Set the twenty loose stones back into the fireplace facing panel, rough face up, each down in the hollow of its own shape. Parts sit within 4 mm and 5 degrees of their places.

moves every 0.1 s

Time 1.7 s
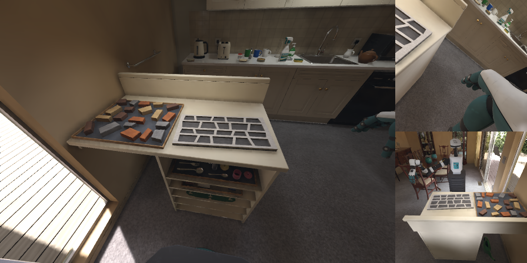C541 R642579329500600500514500599096t515488623i521606624m504606625r487607622l472604602e619583249 E509536

R499498499
R499494499
R498487499e499490500
R498477498e497481500
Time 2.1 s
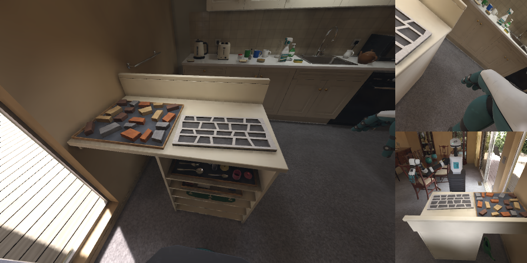C541 R642578330500600500514500599096t515488623i521606624m504606625r487607622l472604602e618584250 E509536

R499470498501500499500e496474501
R498469499e495475505
R498472500500500500500e494476506
R499475500e495476505
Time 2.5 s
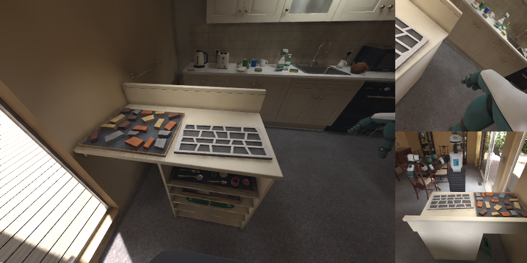C539 R642578334500600501514499599096t515488623i521606624m504606625r487607622l472604602e617585256 E509536

R499481500e496479500
R499489500e498485497
Re498493496
hold
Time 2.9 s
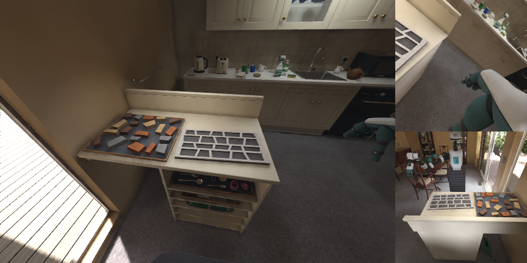C538 R643581336500600500515500599096t515488623i521606624m504606625r487607622l472604602e616585258 E509536

R499499499500500500500
hold
hold
hold
R498497499r500498500
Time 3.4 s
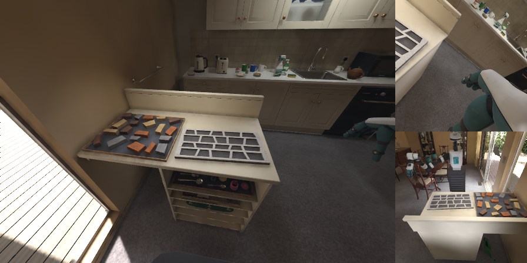C538 R643581335500600500515500599096t515488623i521606624m504606625r487607622l472604602e616585257 E509536

Ri501500500m501500500r500475500l501490505
Ri502500500m502500500r501445484l504460505
Rr502440459l507438484
Ri502500500r503460446l506447457
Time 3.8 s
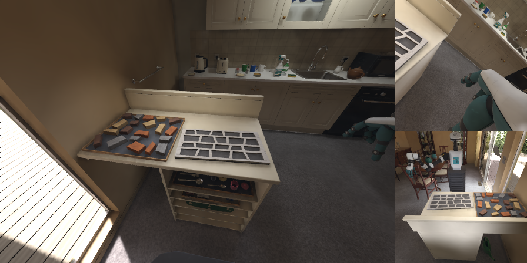C538 R643581336500600500515500599096t515488623i523605624m506606625r489546595l477552600e616585257 E509536

Rr502485464l503474455
Rr501498486l500496472
Rr500500498l500500493
R499505499t500506501i500491501m500493500r500501496l500501496
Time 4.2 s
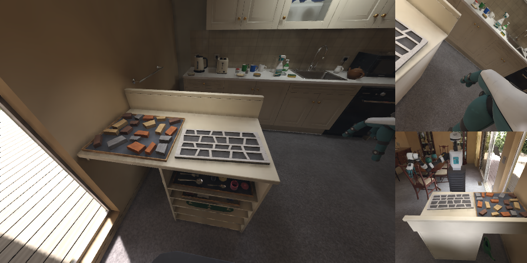C538 R643581336500600500515500599096t515488623i524605624m506606625r490540570l478538562e616585258 E509536

R499533499500499500500t500512501i500485501m500488500
R499563498500498500500t500513501i500486501m500488500
R500581497500497500500t500512500i500496500m500488500
R500581496500496500500t500505500i500496500m500495500
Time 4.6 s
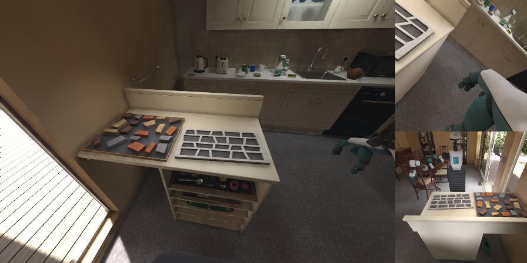C538 R643606335500600500511500599073t515503624i524591626m506591625r490540567l478539560e618592245 E509536

R500576497500496500500t500504500m500495500
R499551498t500507500r500500499
R499521499t500502500
hold
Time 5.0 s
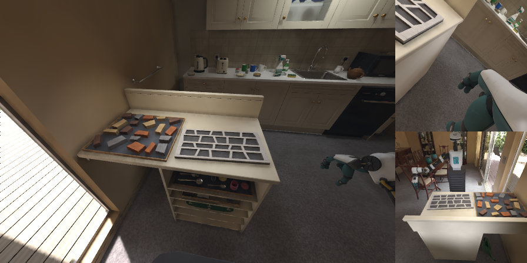C538 R643624335500600500509500600066t515508624i524588626m506588625r490540566l478539560e615598239 E509536

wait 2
R499498499
hold
R498497499
R497496499
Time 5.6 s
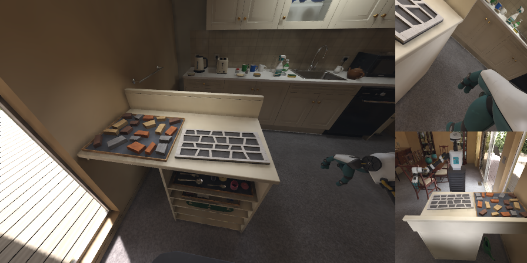C538 R643623335500600500509500600067t515506624i524588626m506588625r490540566l478539560e616598238 E509536

hold
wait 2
B500500501
B501500505
B502501513
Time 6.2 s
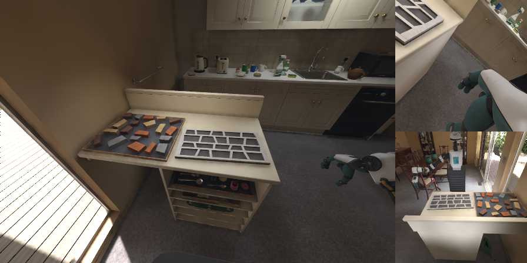C538 R643623335500600500509500600067t515506624i524588626m506588625r490540566l478539560e616598239 E509536

R499498500 B504501521
B505501529
B507502537
B508503544
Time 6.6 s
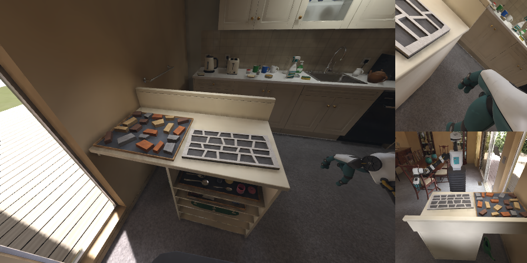C538 R643623335500600500509500600067t515506624i524588626m506588625r490540566l478539560e616598239 E509536

B509503551
B510503557
B511503563
B512504569
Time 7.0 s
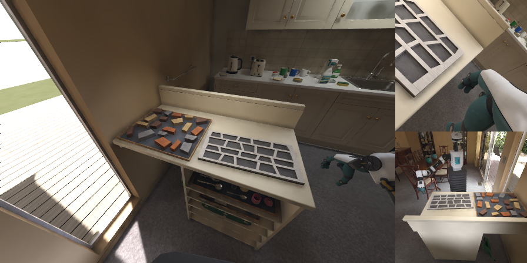C538 R643623335500600500509500600067t515506624i524588626m506588625r490540566l478539560e616598239 E509536

B513504574
B514504578
B514505582
B514505584
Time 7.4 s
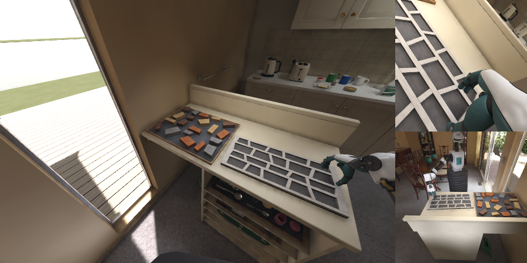C538 R643623335500600500509500600067t515506624i524588626m506588625r490540566l478539560e615598238 E509536

B515505587
B516505589
B516505589
B515505589
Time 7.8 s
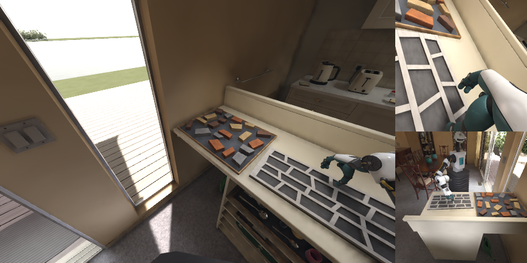C538 R643623335500600500509500600067t515506624i524588626m506588625r490540566l478539560e616598238 E509536

B515505588
B515506587
B515505584
B514505581
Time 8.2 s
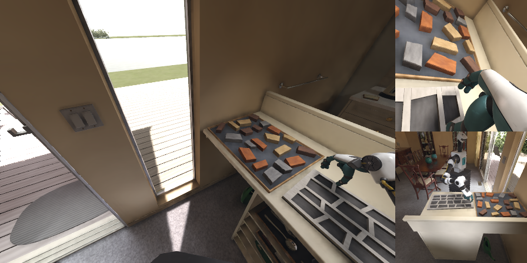C538 R643623335500600500509500600067t515506624i524588626m506588625r490540566l478539560e616598238 E509536

B513504578
B513504574
B512504568
B511504563
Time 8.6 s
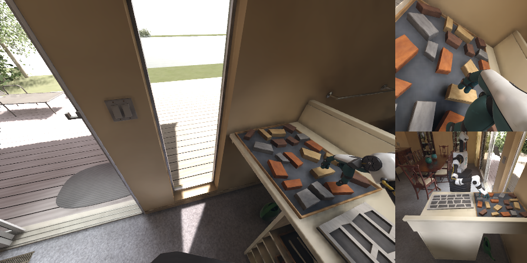C538 R643623334500600500509500600067t515506624i524588626m506588625r490540566l478539560e616598238 E509536

B510503558
B509502551
B508502544
B506502536
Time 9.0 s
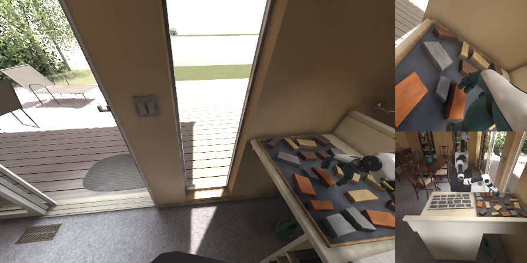C538 R643623334500600500509500600067t515506624i524588626m506588625r490540566l478539560e616598238 E509536

B505502529
B504501521
B502501513
hold
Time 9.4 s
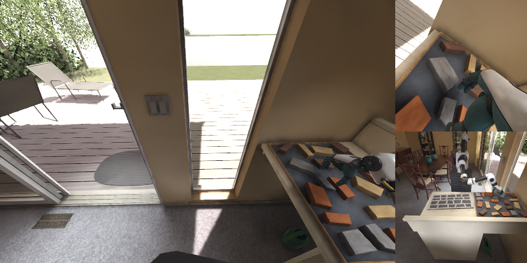C538 R643623334500600500509500600067t515506624i524588626m506588625r490540566l478539560e616598238 E509536

hold
hold
hold
hold
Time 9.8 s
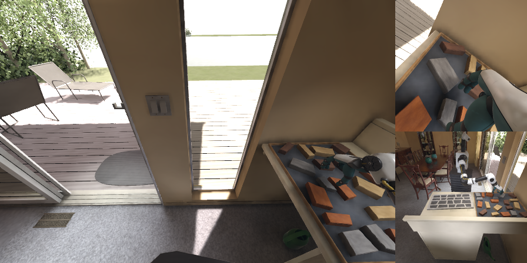C538 R643623335500600500509500600067t515506624i524588626m506588625r490540566l478539560e616598239 E509536

E497500
E480500
E450500
E414500
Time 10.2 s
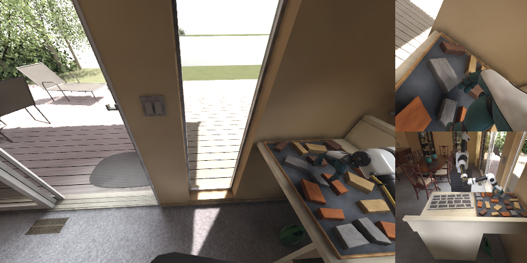C538 R636623343500600500502500600067t515506624i524588626m506588625r490540566l478539560e615598246 E505536

E385500
E369500
E372500
E392500
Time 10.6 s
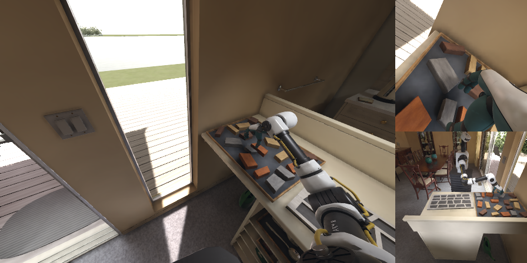C538 R566623393500600500455500589067t515506624i524588626m506588625r490540566l478539560e594598297 E477536

E427500
hold
hold
hold
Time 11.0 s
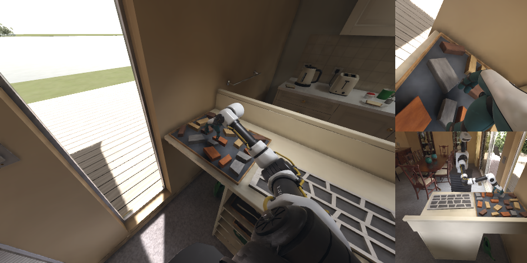C538 R523623404500600500434500575067t515506624i524588626m506588625r490540566l478539560e574598318 E462536

hold
hold
hold
R502505498
R503513498500499500500
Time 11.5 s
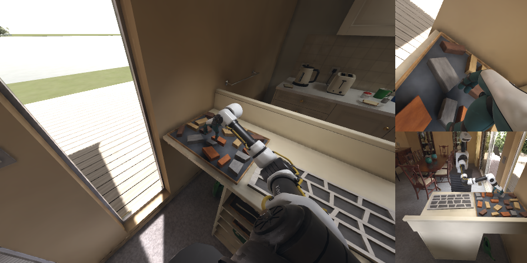C538 R523625404500600500434500575067t515506624i524588626m506588625r490540566l478539560e574598318 E462536

R504518498
R503518499500499500500
R501518499
R500517499
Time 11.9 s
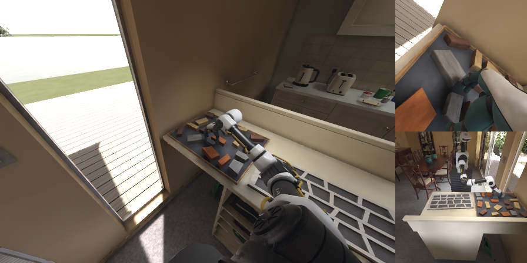C538 R524633404500600500433500574067t515506624i524588626m506588625r490540566l478539560e574600316 E462536

R499515498
R500511498
R500505498
hold
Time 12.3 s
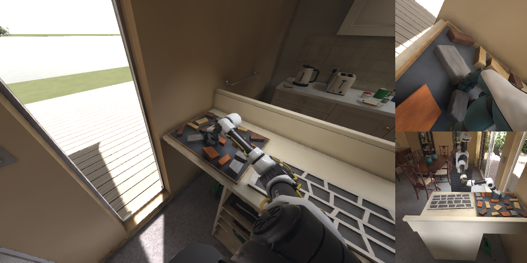C538 R524637404500600500433500574067t515506624i524588626m506588625r490540566l478539560e573602315 E462536

R499498499
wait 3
Rt500506500i500495500m501494500
Rt500512500i500489500m501488500
Rt500512500i500489500m500488500
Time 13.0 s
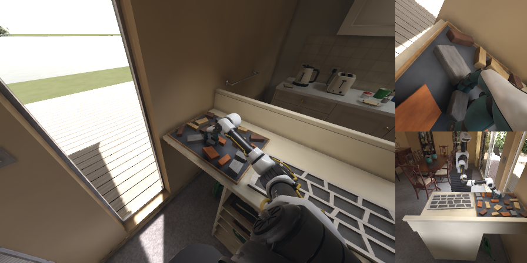C538 R524637404500600500433500574058t515511624i524583626m507584626r490540566l478539560e573602315 E462536

Rt500502500i499500500m500499500
Rt501518498i499496500m499493498r500500498l501500498
Rt502536491i499488498m499485495r500500497
R500498499t503543486i499480496m499479493l501500497
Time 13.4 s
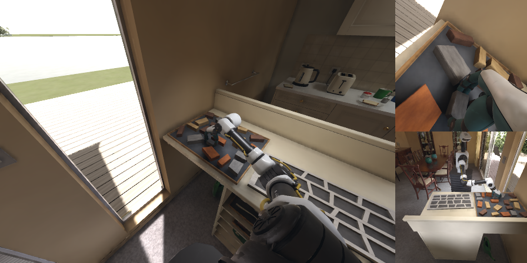C538 R524637404500600500433500574052t516515624i523580626m506583625r490540564l479540558e573602315 E462536

R500494499t503541487m500478493r500500497
R500488499t503543485i498476495m500473492r500500497l501500498
R499478499l500500498
R499471499t503541486i498478495m499475493r500500497l500500498
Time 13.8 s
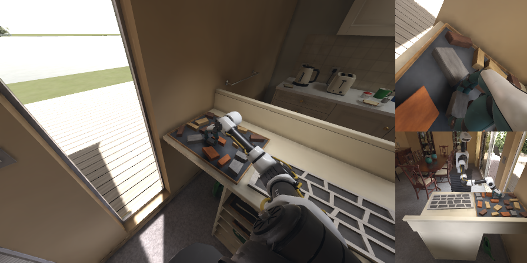C538 R524633404500600500433500574050t515515625i524578625m507582625r490540561l479540556e574601315 E462536

R499471500501503500500t503538488i498481496m499478494l500500498
R497477501500507500500t502534491i499484497m499481496r500501497l500501498
R495483505500514500500t502530492i499486497m500483496l500501498
R492488508500521500500t501528493i499487498l500501498
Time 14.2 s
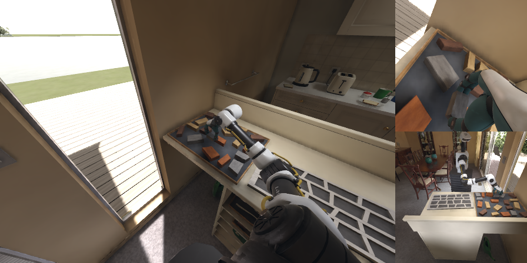C538 R523624405500600500440500580050t515515625i524578625m506582625r491541558l479540553e572599318 E462536

R490493509500528500500t501527494i499488498m500484496r499501498l500501498
R489496509500532500500t501527494
R490498508500533499500t502529493i499487498m499483496r499501499l500501499
R492498508500534499500
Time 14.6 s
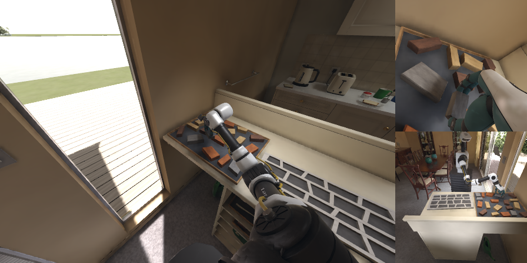C538 R519623409500600500477500597051t515514624i524578625m507582625r490542556l478542551e557608319 E462536

R494498506501534499500t502532492i498486498m499482496r500502499
R495498504501534499500t502534491i498485497m499481495
R496499502500533499500
R497498501500534499500i499484497
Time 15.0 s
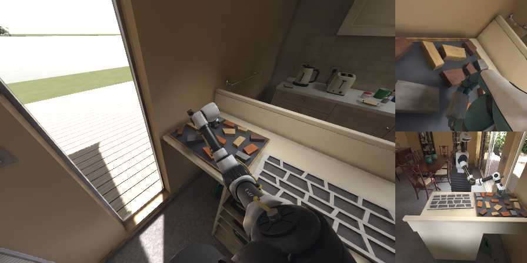C538 R518623412500600500523500597050t515515624i523578625m506582625r490543556l478542551e538611320 E462536

R498498499500534499500
R499498498500534499500
R501498496500533500500
R502498495500533500500
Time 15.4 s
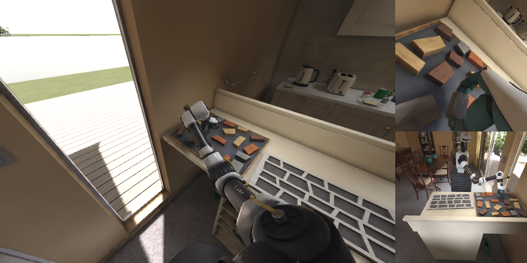C538 R517623412500600500564500577050t515515624i523578625m506582625r490543556l478542551e525607322 E462536

R503498493500530499500
R503498494500526499500
R503498494500519500500
R502497496500512500500
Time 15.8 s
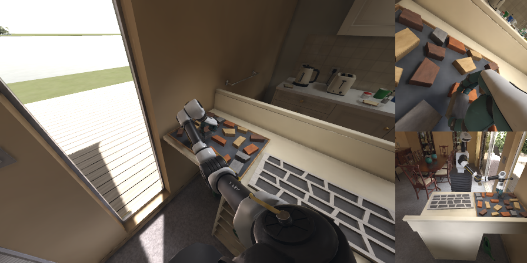C538 R519623410500600500587500549050t515515624i523578625m506582625r490543556l478542551e519603324 E462536

R501498497500506500500
hold
R500498498
hold
hold
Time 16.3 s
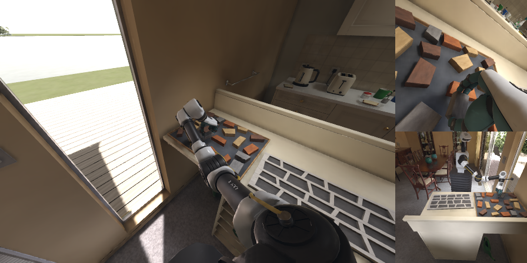C538 R519623409500600500590500544050t515515624i523578625m506582625r490543556l478542551e518602325 E462536

B500500498
B501501493
B503503484
B505505475
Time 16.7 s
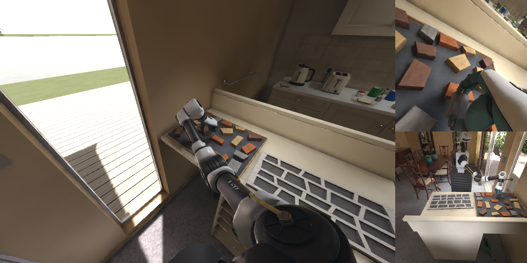C538 R519623409500600500590500544050t515515624i523578625m506582625r490543556l478542551e517602325 E462536

B507507466
B508508458
B510509450
B511510444
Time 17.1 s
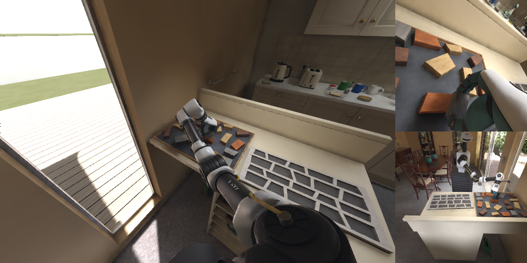C538 R519623409500600500590500544050t515515624i523578625m506582625r490543556l478542551e516602325 E462536

B512511437
B513512431
B515513425
B516514421
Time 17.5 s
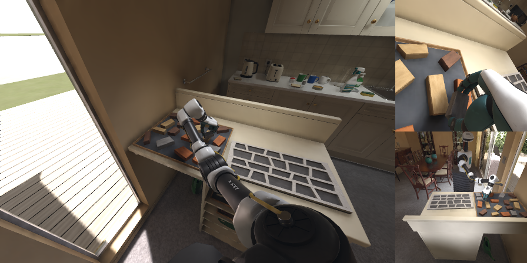C538 R519623409500600500590500544050t515515624i523578625m506582625r490543556l478542551e516602325 E462536

B517515417
B517515416
B517515412
B517515411
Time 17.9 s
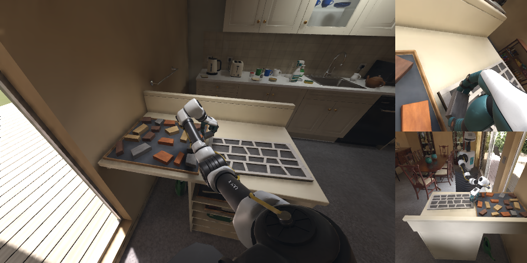C538 R519623409500600500590500544050t515515624i523578625m506582625r490543556l478542551e516602325 E462536

B517515413
B518515413
B517515416
B517514418
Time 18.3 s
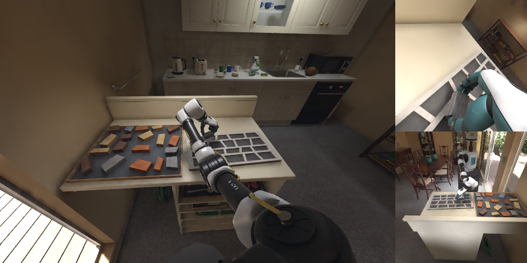C538 R519623409500600500590500544050t515515624i523578625m506582625r490543556l478542551e516602325 E462536

B516514421
B515513425
B513512431
B512511436
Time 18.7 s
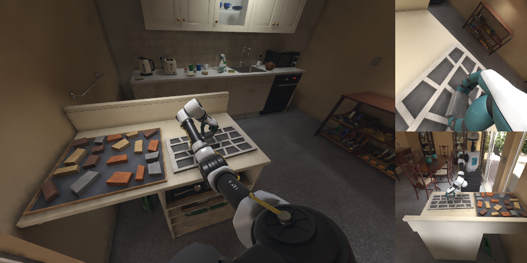C538 R519623409500600500590500544050t515515624i523578625m506582625r490543556l478542551e517602325 E462536

B511510443
B510509450
B508508458
R499498499500500499500 B506506466
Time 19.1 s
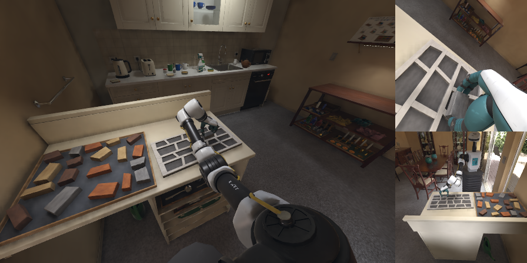C538 R519623409500600500590500544050t515515624i523578625m506582625r490543556l478542551e517602325 E462536

R500497498 B505505474
R500497498 B503503483
hold
hold
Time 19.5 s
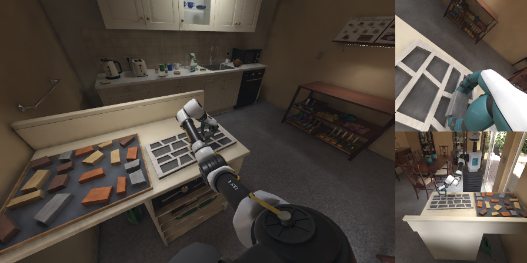C538 R519623409501600500590500544050t515515624i523578625m506582625r490543556l478542551e518602325 E462536

hold
hold
R499505501500499500500
R499513503500498500500
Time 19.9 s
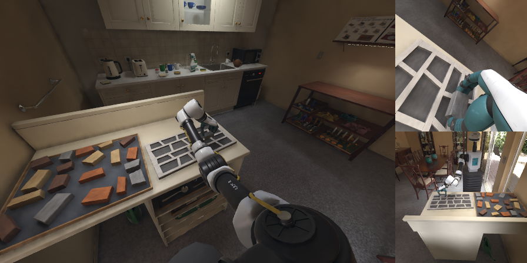C538 R519625410501600500589500545050t515515624i523578625m506582625r490543556l478542551e518602325 E462536

R499518503
R500517501
R500514499
R500512498
